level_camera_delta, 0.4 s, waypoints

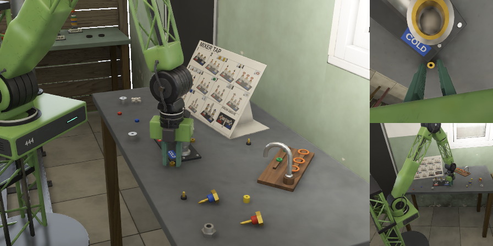R -34 614 1108, 0 100 0, 98 0 -21, 26. Base. Camera 616, 0 40 92, 100 0 0

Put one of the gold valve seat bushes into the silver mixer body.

R500501500500500500483 B500500500
